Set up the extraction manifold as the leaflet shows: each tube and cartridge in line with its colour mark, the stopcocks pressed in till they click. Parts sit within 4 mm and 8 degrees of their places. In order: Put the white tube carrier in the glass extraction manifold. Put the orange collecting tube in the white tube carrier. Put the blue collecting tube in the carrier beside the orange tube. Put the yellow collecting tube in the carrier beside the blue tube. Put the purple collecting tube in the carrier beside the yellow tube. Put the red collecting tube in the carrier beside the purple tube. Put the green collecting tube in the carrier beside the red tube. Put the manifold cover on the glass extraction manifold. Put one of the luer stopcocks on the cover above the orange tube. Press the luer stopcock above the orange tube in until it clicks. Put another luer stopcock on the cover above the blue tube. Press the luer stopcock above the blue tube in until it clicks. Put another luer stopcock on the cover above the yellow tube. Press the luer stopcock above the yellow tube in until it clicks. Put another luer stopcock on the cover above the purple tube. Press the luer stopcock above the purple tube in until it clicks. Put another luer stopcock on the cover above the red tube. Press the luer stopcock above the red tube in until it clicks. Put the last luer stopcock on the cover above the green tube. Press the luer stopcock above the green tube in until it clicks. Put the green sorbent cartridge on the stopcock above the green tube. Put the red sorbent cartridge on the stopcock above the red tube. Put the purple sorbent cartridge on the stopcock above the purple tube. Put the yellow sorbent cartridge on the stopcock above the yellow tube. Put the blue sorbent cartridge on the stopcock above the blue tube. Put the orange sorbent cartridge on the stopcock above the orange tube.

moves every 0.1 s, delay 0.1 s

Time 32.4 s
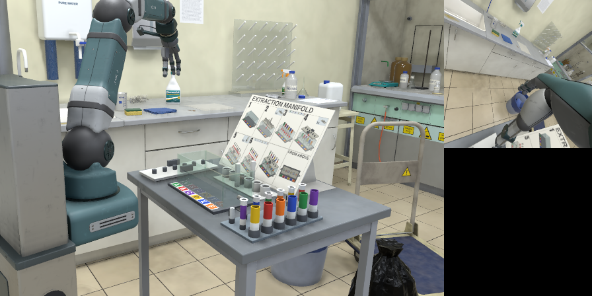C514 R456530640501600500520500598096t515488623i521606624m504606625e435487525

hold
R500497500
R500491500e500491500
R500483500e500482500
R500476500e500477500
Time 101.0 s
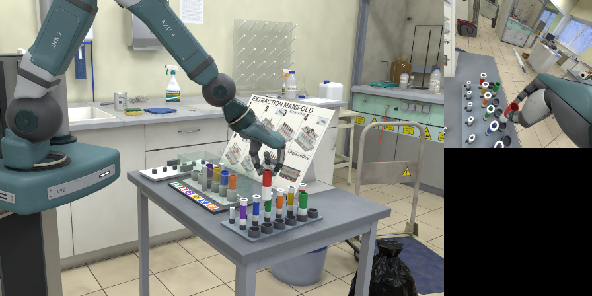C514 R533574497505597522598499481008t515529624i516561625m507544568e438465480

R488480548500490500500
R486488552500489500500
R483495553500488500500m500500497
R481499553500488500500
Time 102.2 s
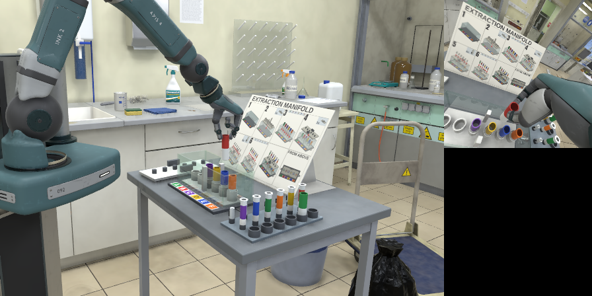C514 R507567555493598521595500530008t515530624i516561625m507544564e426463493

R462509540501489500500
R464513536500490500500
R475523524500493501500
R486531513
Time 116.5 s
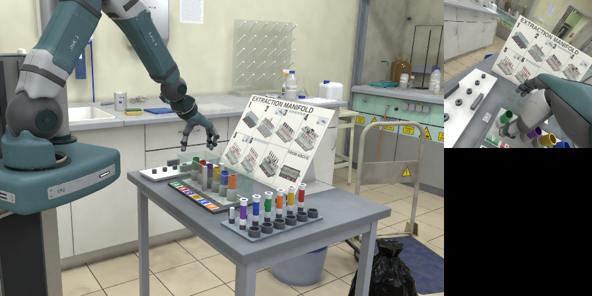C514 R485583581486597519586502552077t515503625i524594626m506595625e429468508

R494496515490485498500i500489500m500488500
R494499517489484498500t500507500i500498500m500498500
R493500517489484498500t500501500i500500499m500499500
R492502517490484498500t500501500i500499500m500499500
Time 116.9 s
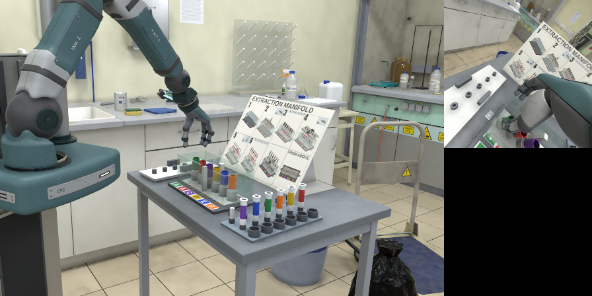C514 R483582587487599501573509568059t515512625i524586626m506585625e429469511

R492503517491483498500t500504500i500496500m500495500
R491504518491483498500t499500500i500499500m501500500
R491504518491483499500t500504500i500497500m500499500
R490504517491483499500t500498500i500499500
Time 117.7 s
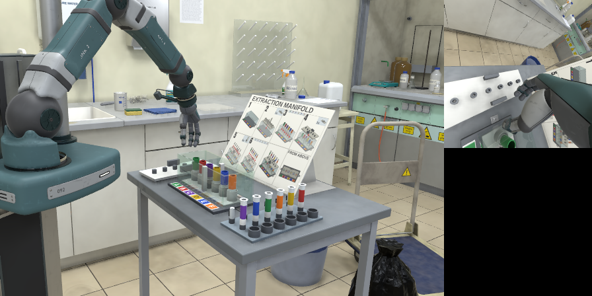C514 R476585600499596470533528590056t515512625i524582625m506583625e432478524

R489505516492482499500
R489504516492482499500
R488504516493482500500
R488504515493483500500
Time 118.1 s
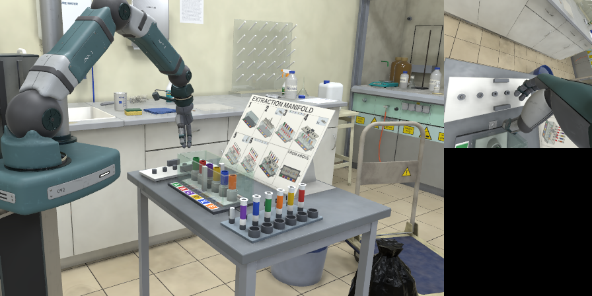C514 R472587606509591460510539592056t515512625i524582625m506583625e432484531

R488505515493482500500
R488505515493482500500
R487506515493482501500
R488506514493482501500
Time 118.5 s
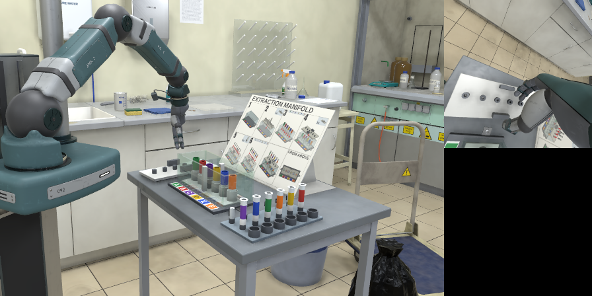C514 R468588612520587455486548587056t515512625i524582625m506583625e431491538

R488506513493482501500
R488507513493482501500
R488509512494483501500
R489511511494483501500
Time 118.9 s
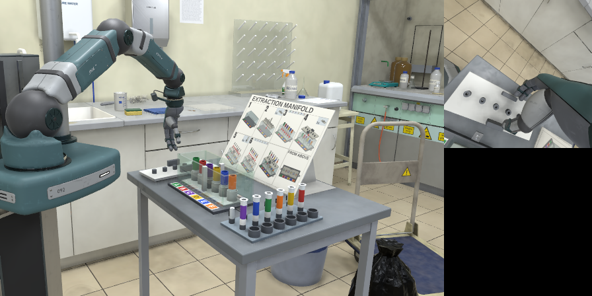C514 R463591618531582453464556574056t515512625i524582625m506583625e430499545

R492511508495486501500
R495511505496489501500
R498508502498494501500
hold
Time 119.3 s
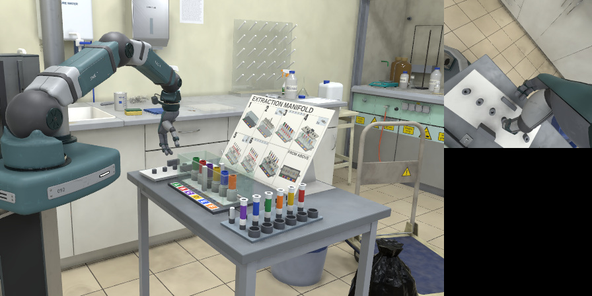C514 R460596621538580454450560562056t515512625i524582625m506583625e429508550

hold
hold
R500508499500500500500t500505500i500495500m500495500
R500517499
R500523499i500495500m500495500
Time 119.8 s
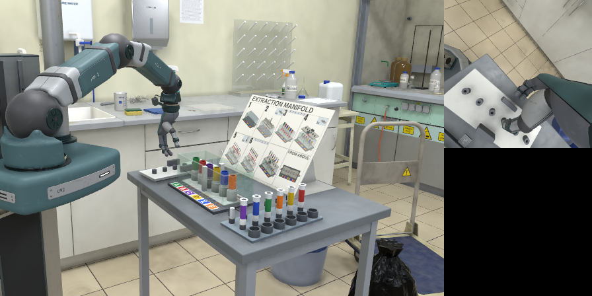C514 R460597621538580454449560562055t515512625i524582625m506582625e429509551

R500523500t500504500i500495500m500495500
R500522499t500504500i500495500m500495500
R500518500t500504500i500495500m500495500
R500511500t500504500i500495500m500495500
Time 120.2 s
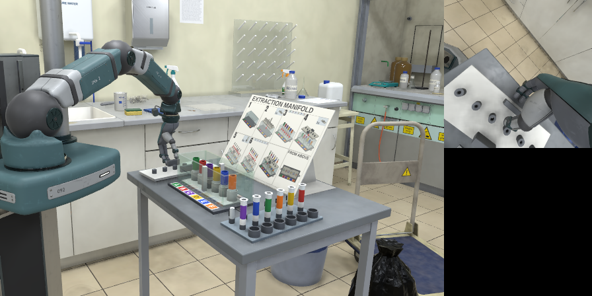C514 R460607621538580454449560562042t515518625i524575625m506575625e430514552

Rt500504500i500495500m500495500
R500502499t500505500i500495500m500496500
Rt500505500i500495500m500496500
Rt500505500i500495500m500496500
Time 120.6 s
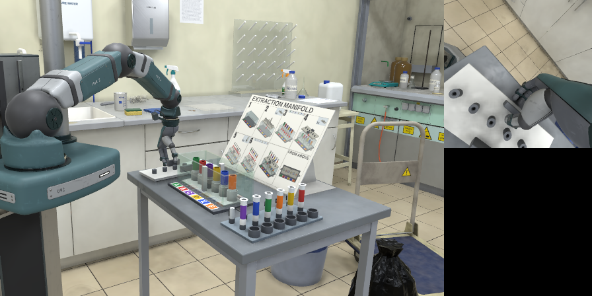C514 R460609621538580454449560562031t516522625i524569625m506568625e430515553

Rt500505500i500495500m500496501
Rt500501500i500499500m500501501
R500499499t500506498i499498499m500499499
R500491499t501512497i499496499m500496498
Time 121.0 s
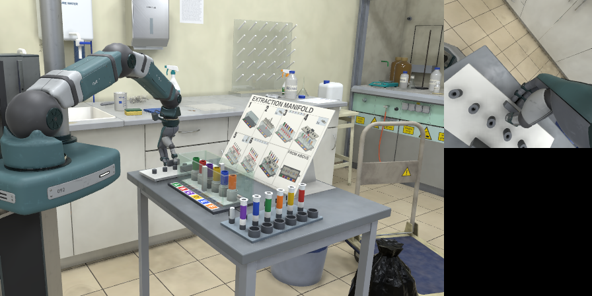C514 R460610621538580454449560562026t515525625i524565626m506565626e430515553

R500481500500501500500t501516496i499493498m500494497
R501468500500503500500m500493497
R502459499500506500500t501513497
R505450498500510500500
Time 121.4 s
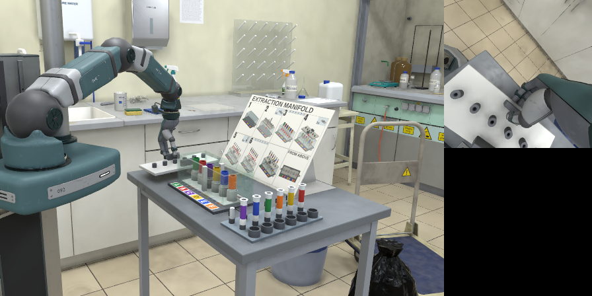C514 R461601621537580453451560563023t516528624i524566626m506566625e429512552

R509447495499513500500t501512497
R515451491499516500500
R519459488499518500500
R522469485500519500500
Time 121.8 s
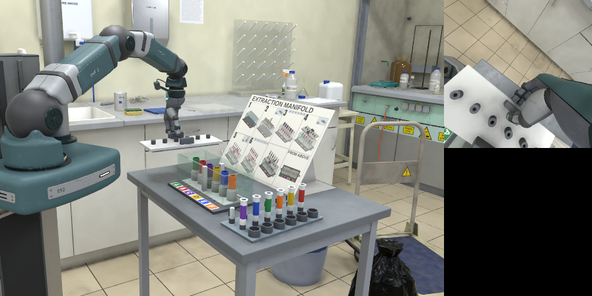C514 R465581618527580446465560572023t516528624i524565625m507566625e431503547

R524477483500519500500
R525484481499519500500
R526489480499519500500
R526494479500519500500
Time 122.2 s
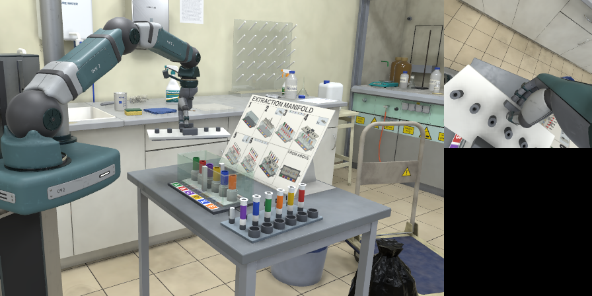C514 R475572611511580441486560579023t516528624i524565625m507566625e435499542

R526497477500519500500
R525499476499519500500
R525499476499518500500
R524499475499518500500
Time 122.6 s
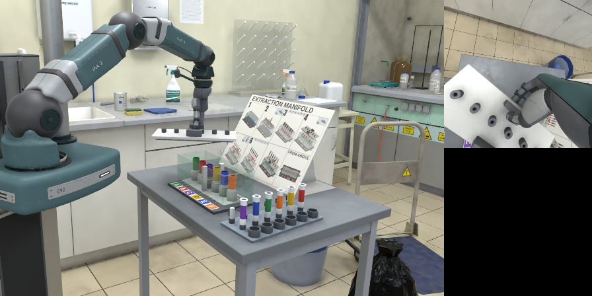C514 R485571601494580440508560580023t516528624i524566625m507566625e440495537

R523499474500519500500
R522499474500519500500
R522499474499519500500
R522499473499518500500
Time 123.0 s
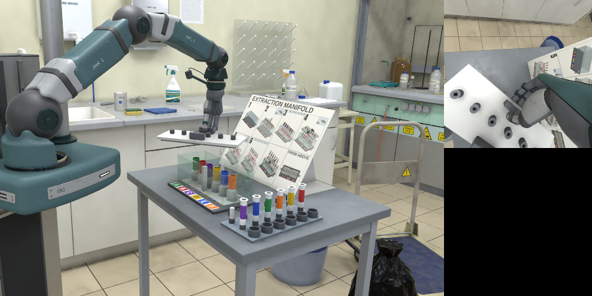C514 R494572590478580444529560575023t516528624i524566625m507566625e445492530

R521499473500518500500
R519500473500519500500
R518500472499519500500
R518502472499518500500
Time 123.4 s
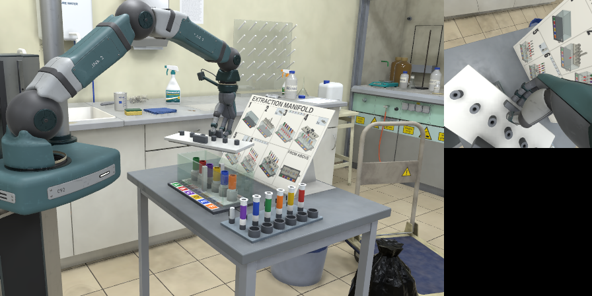C514 R502572579464580452549560564023t516528624i524565625m507566625e448489524

R517504472499518500500
R514506474499517500500
R511509478500516500500m499491497
R507514486499510500500
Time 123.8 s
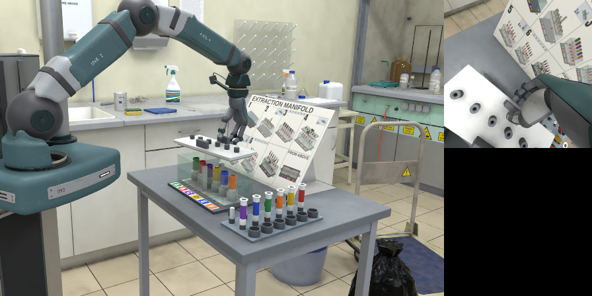C514 R508575568453580463563560549023t516528624i524565625m507566625e451486518

R504516494499505500500
R501511499
hold
hold
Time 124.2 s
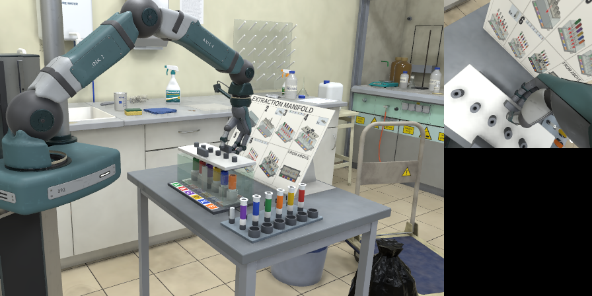C514 R510580566450580467567560544023t516528624i524565625m506566625e453487517

hold
hold
R499499500499500501500
R499501500
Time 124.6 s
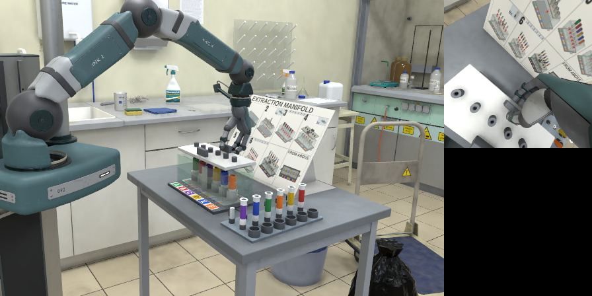C514 R509580566450580467567560545023t516528624i524565625m506566625e453487517

R500505501499501501500
R500507501499502501500
R500507500
R500506499
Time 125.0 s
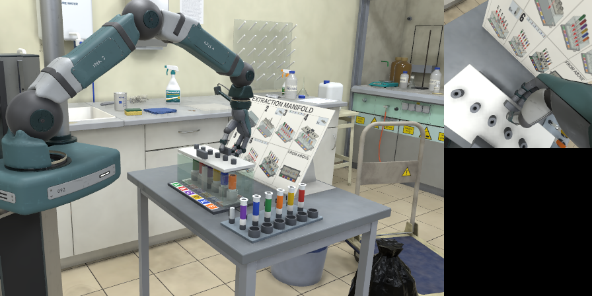C514 R509583566449579467567561543023t516528624i524565625m506566625e454489518

R500505499
R500504500
hold
hold
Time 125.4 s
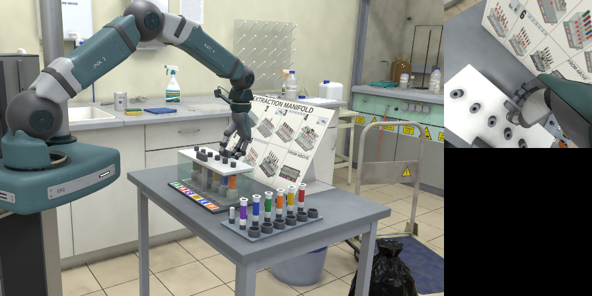C514 R509584566449579467567561543023t515527624i524565625m506565625e455490518

hold
R500499500
hold
hold
hold
R500499500
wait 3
R500500499500500500500t501509498i499496499m500495498
Rt500503500i500499500m500498500
Rt500499500i500501500m500501500
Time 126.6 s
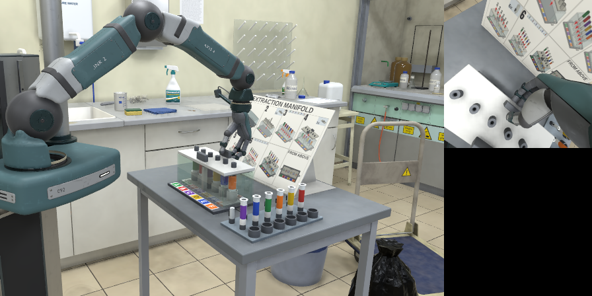C514 R510584567449580467567561543023t515527624i524565625m506565625e455490518

Rt500497500i500503500m500504500
R499500500t500495500i500506500m500506500
Rt500494500i500508500m500509500
Rt500496500i500506500m500506500
Ri500503500m500503500
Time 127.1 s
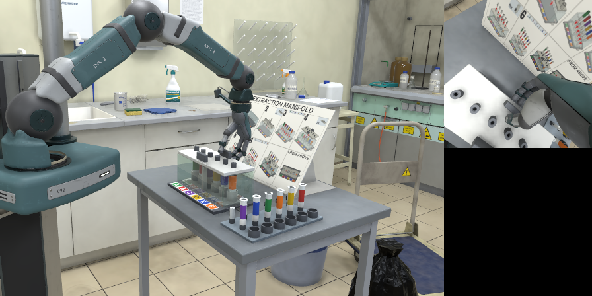C514 R509584567449579467567561543034t515522625i524570625m506571625e455490518

hold
hold
R500499500
R500494499
R499487499
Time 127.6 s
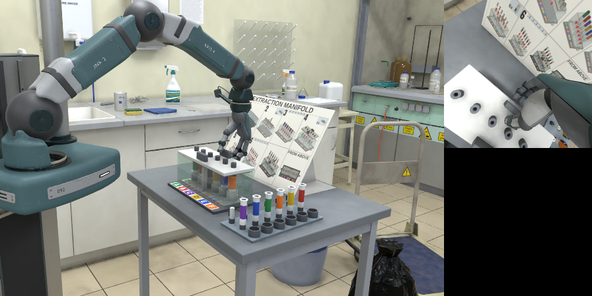C514 R509584567449579467567561543039t515520625i524573625m506574625e455490518

R499480499
R499476500
R500478500
R500483500
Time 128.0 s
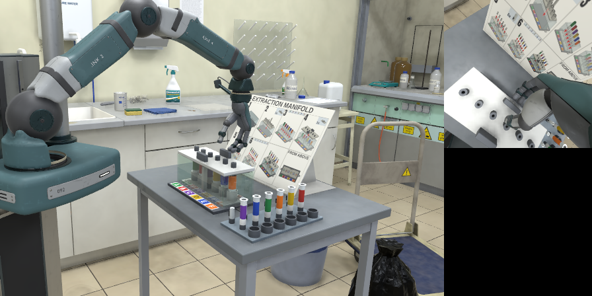C514 R509576566449579467567561543039t515520625i524573625m506574625e453487517

hold
R500497500
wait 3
Rt500496500i499506501m500494497
Rt500486501i497517502m499479485
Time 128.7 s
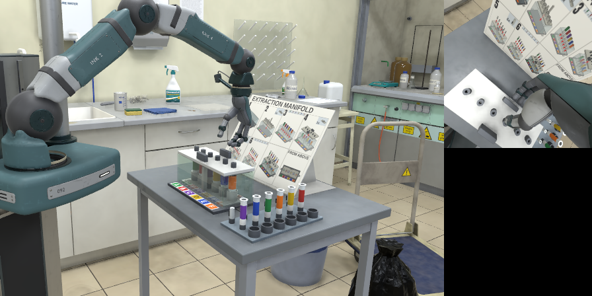C514 R509572566449579467567561543039t515520625i524573625m506574625e452486516

Rt500475500i495525500m499473468
Rt500472498i494526497m500477456
Ri494517496m501488468
hold
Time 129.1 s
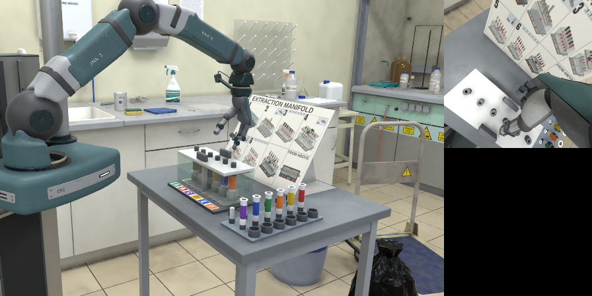C514 R509573566449579467567561543059t515498625i519598626m505546594e452486516

Ri498502499m501499494
Rm500501495
hold
R501500494501499499500t501516502i500482502
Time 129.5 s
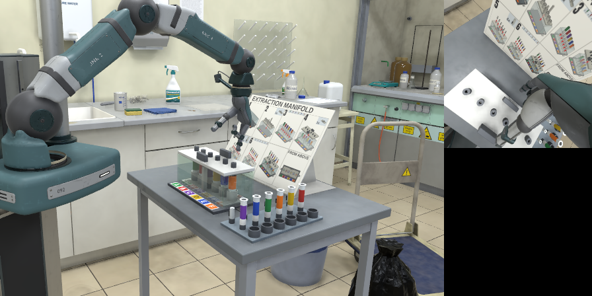C514 R509573566449579467567561543071t515488623i515606624m506543576e452486516

R504501485503498497500
R507501473505497493500t500515501i500485501
R509502461506496490500t500509500i500489500
R508503453507495487500t500509500i500489500
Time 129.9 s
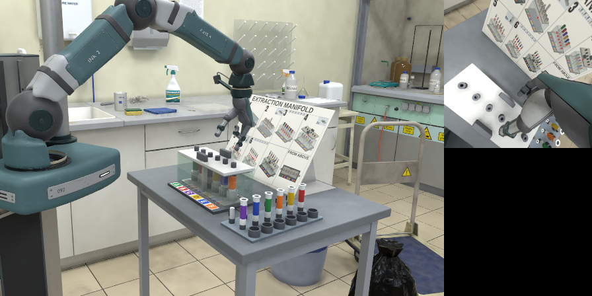C514 R511573561454583469568556547048t516503625i515589626m506544574e450482512

R507504449506495486500t500511500i500489500
R505504447505495485500t500510500i500490500
R504505447504495484500t500509500i500495500
R501505447503495483500t500498500i500498500
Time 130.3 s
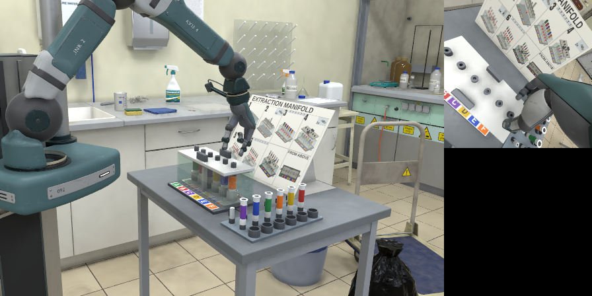C514 R514575541473593474574537556031t515514625i515576626m506544574e442471499

R499505447501495482500t500503499i500493499m500500499
R497507449499495482500t500504500i500498500m501500500
R495510452498495483500t500506499i500495499
R494514457497496483500t500503500i500502500m500500501
